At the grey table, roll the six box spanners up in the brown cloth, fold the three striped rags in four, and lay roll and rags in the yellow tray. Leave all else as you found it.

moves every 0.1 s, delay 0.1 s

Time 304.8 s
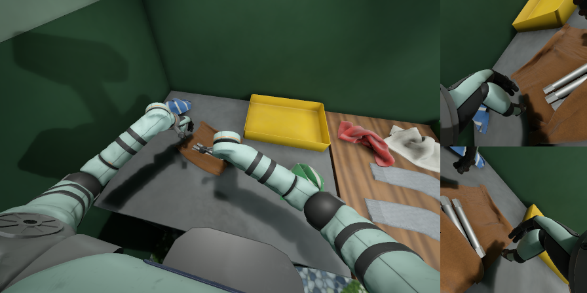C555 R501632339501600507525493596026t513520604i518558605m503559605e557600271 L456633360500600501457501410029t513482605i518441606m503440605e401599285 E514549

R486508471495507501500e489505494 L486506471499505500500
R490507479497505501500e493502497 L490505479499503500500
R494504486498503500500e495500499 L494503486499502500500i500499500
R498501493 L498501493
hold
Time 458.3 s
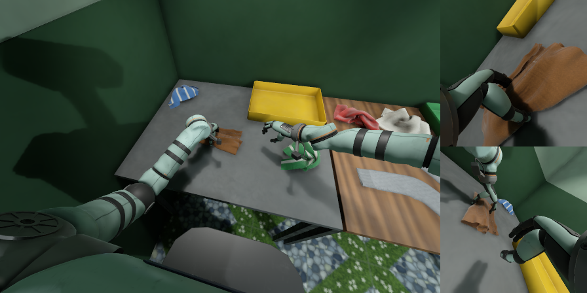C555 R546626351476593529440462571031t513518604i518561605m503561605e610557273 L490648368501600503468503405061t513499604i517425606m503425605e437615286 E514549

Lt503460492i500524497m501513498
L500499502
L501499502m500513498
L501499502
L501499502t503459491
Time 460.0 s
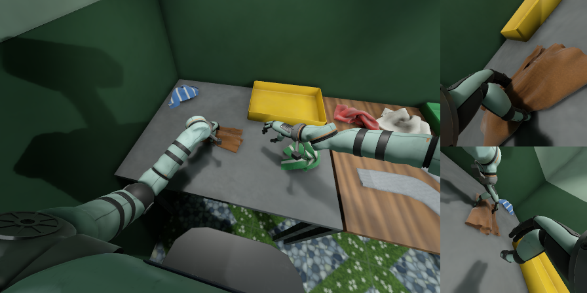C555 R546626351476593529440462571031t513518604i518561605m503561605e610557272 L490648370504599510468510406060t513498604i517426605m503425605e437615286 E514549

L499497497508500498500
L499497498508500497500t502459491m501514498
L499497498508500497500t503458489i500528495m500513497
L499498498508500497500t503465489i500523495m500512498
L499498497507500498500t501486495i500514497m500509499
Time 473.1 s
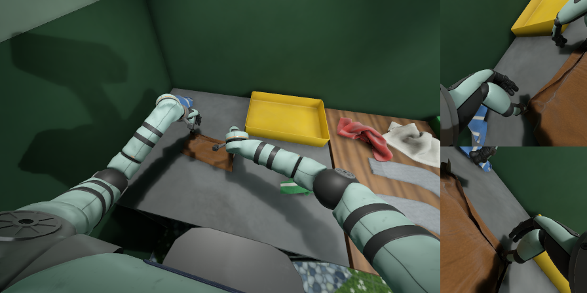C554 R509640362502598521508479597029t512518604i518560605m503560605e560584281 L467627373500600500455500411029t512482605i518440605m503440605e416600292 E514549

R502500500
R503501502t501500500
R503501504
R503500506
R503500507
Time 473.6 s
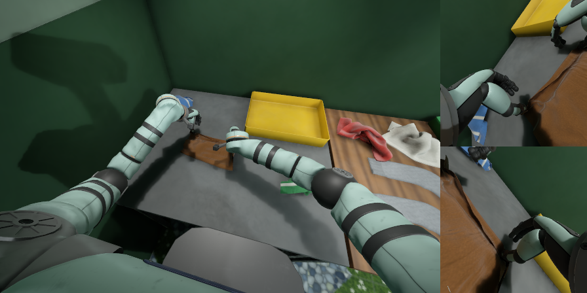C554 R509640363502598520508479598029t513519604i518560605m503560605e559583281 L467627373500600500455500411029t512482605i518440605m503440605e416600293 E514549

R504500508
R504500508
R504500507
R504501507
R504501508
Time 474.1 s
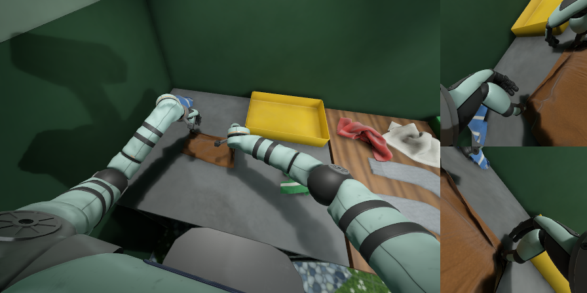C554 R510640368502598520508480598029t513519604i518560605m503560605e557581283 L467627373500600500455500411029t512482605i518440605m503440605e416600293 E514549

R504500507
R504500506
R503498505t500500501
R502495502
R501492499
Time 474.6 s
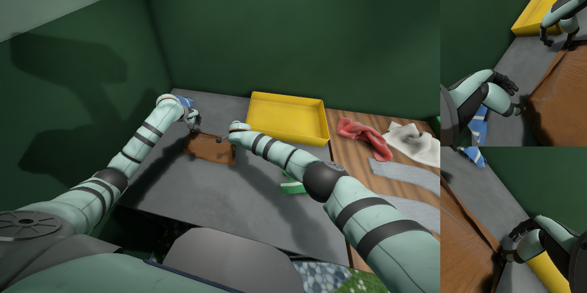C554 R512640372502598520508480598030t513518604i518560605m503560605e554579284 L467627373500600500455500411029t512482605i518440605m503440605e416600293 E514549

R501492498t499500500
R501493498t499500499
R501495498
hold
hold
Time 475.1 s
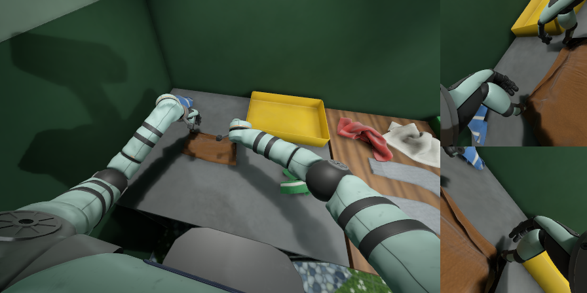C554 R512638371502598521508479597030t512518604i518560605m503560605e555579284 L467627372500600500455500411029t512482605i518440605m503440605e416600292 E514549

hold
R497497498498500501500t500501500 L500500500500500499500
R493496497496499503500t501508499i500496500m500498500 L498503501499500498500
R489496497494499504500t500502500i500499500m500499500 L497506503498500497500
R487495497493498504500t501509498i500494499m500497499 L496509505499500497500
R485495497492498504500t500498500i500501500m500499500 L496509505499500497500
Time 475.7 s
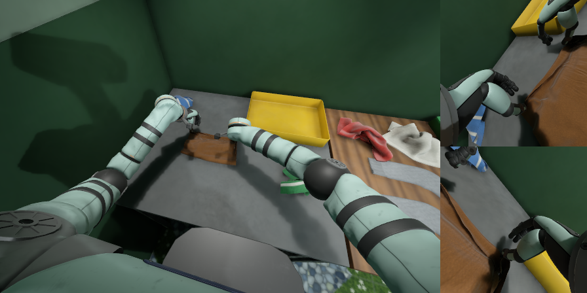C554 R509637371498599515508485599024t513522604i518558605m503559605e553578284 L466629374503600498455500411029t512482605i518440605m503440605e416599292 E514549

R486496496492498505500t500497501m500500501e484487505 L496509505498500496500
R487496496493498505500i500502501m500501501e485487504 L497509504499500497500
R491498497495499503500e483490502 L498509503499500498500
R495503497497500502500e485495500 L499509501
R499506498499500501500e488498499 L500509500500500499500
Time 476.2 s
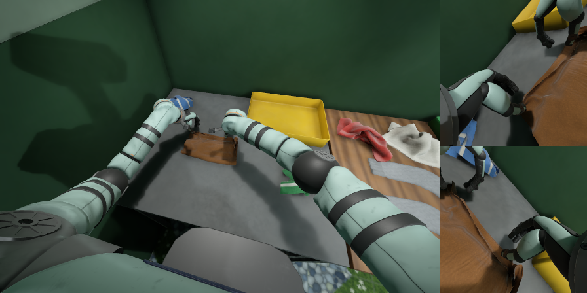C554 R501637370490600502505499600026t513520605i518559605m503559606e545572286 L464636377509600495455500411029t512482605i518440605m503440605e417599293 E514549

R501508498 L500510499
R501507498 L501509499
R500505497 L501506498
R501503497 L500504498
R501501497
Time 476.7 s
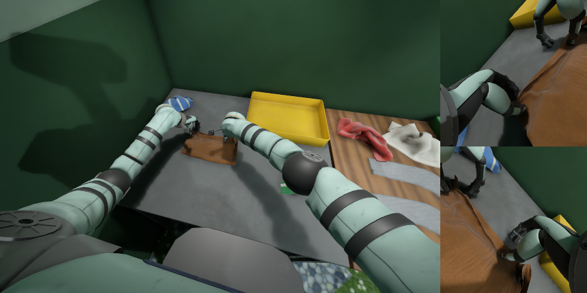C554 R500641370489599500505500600026t513520605i518559606m503559606e540572285 L464641377510599495455500411029t512482605i518440605m503440605e418600292 E514549

L501499499
hold
hold
R502499499t500504500i500496500m500497500 L501499500t500497500i500503500m500502501
Rt500507500i500494500m500495500 L501499501t500494500i500506500m500504501
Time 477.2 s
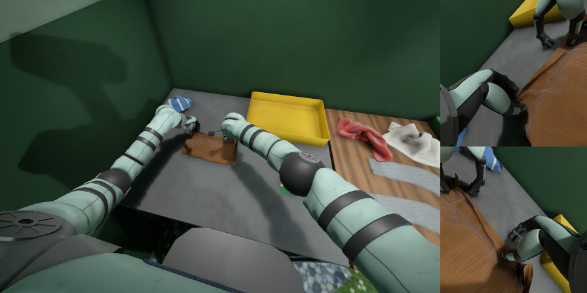C554 R500642370490599501505500600026t513520605i518558606m503558605e539573285 L464642377510599495455500411029t512482605i518440605m503440605e418601292 E514549

R501499500i500494500m500495500 L501499501m500504500
R501499500t500506500i500494500m500495500 L502499501t500495500i500506500m500505500
R501498499t500505500i500494500m500495501 L501500501t500496500i500506500m500505500
Rt500506499i500494499m500495500 L501499501t500496500i500506500m500505500
Rt500506500i500494500m500495500 L502499501t500496500i500506500m500504500
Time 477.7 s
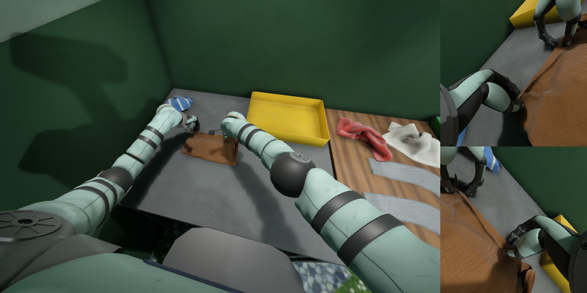C554 R500642371490599501505500600010t513528605i518549606m503551606e533571284 L464642378510599495455500411014t512474605i518449606m504447605e419600293 E514549

Rt500505500i500494500m500494500 L502499501t500495500i500506500m500505500
Rt500504500i500495500m500495500 L501499500t500495500i500507500
Rt500506500i500493499m500495500 Lt500495500i500507499m500504500
Rt499506500i500494498m500495500 Lt500495500i500507498m500504500
Rt499507499m500494500 Lt500494499i500506498m500504500
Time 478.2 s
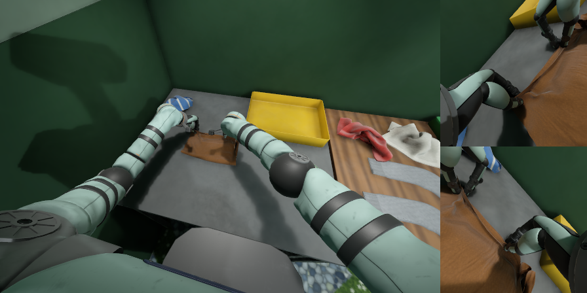C554 R500642371490599501505500600000t513532606i518543606m503544606e532571284 L465642379510599495455500411001t513469605i518457606m504453605e420600294 E514549

Rt500505498 Lt500493499m500505500
R502498498t502521492i498489495m501494496 L500498499t500498499i499501500m500505500
R502497497t504534485i497481490m501491494 L500497499m500505500
R501495497t506541478i496478486m501489492 L500495498m500505500
R502492496 L501492498t501488496i499508497m500502498
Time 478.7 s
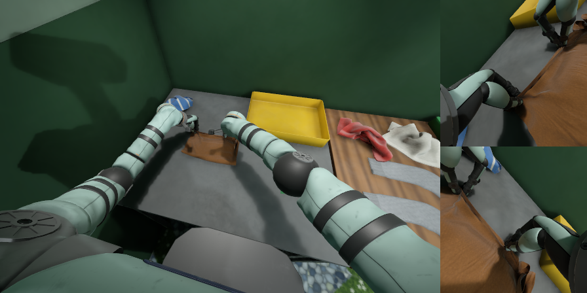C554 R501641371490599500505500600000t511536605i517536603m504542606e535571285 L465641379510599495455500411000t512469605i518457606m503459606e420600294 E514549

R500489495i497482488e520497506 L501489497t503475490i498516493m501505496
R501488494501500500500t506531482i497482489e519494507 L500488496501500500500t505464481i497523487m501509493
R501487493502500500500t505523488i498487492m501488493e519494505 L499487495t505464480i497524487
R500486492t504515493i498491495m501491495e519495504 L499486494502500499500
R500485491502500500500t503513494i498492496e518494505 L499485493m501510494
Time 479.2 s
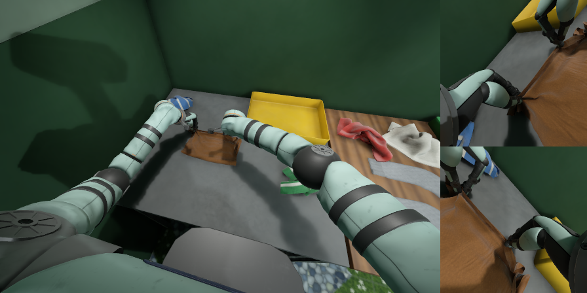C554 R500636369490599503505498600000t511542604i518537604m506545607e546570287 L464636377510599496455501411000t512466605i518457606m503459604e417599293 E514549

R500485491503500500500t503514494e517493504 L499485493502500499500i497525486
R501485492 L499486494503500499500
R500487492502500500500t504513495i497493497m501491495 L499487494502500499500
R500490494 L499490495501500499500
R500493496501500500500t503515493i496491495m501493496 L500493496501500499500
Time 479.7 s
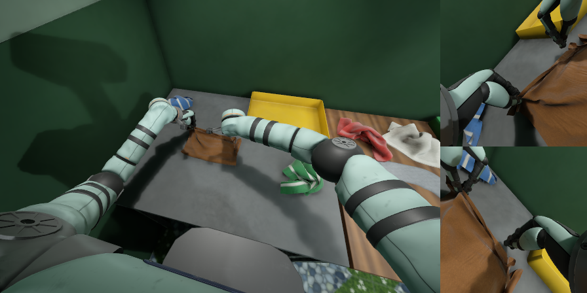C554 R500629365490599507505493600000t511543603i519537604m503542605e555566289 L463629375512599501455506411000t512466605i518457606m503459604e414600290 E514549

R500495497t504520491i496488494m501491496
Rt505523489i496486492m501490495 L501497499
Rt502494501i499505502m501500500
hold
hold
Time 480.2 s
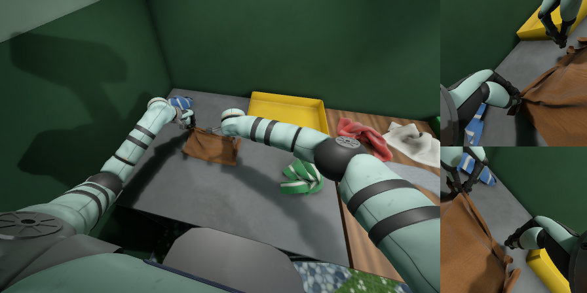C554 R500628365490599507505493600000t511542604i518539604m503542606e556566289 L463628374513599501455507411000t512466605i518457606m503459604e413600290 E514549

Rt501495501i501502501m500499500 L500498498
Rt502505497i500496499m500496498
Rt501502499i501499500m499497499
Rt500498500i501502501m499499499
Rt500497500i501503501
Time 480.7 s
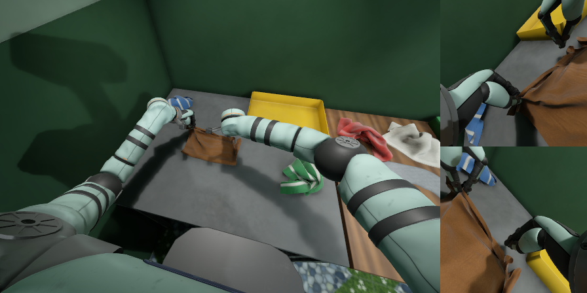C554 R500628365490599507505493600000t511541602i519538604m503542606e556566290 L463628374513599501455507411000t512466605i518457606m503459604e413600289 E514549

Rt500496500i501504501m500501500
Rt500497500i501503501m501500500
Rt500499500i502502501
Rm500499500
R501499499t499497500i502504501m499501500
R502501499t498488502i502511503m499509501
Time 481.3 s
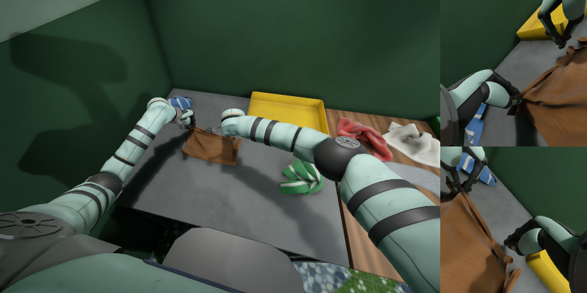C554 R500628365490599507505493600000t511540602i520538604m503542606e556566290 L463628374513599501455507411000t512466605i518457606m503459604e413600289 E514549

R503504500498499500500t498479501i502520503m499516501
R504507501497499501500t499477502i502522503m500515501
R504508501497500501500t501485501i500517501m501513500
R504508501497500500500i500511499
R504508500498500500500i499509499m501504499
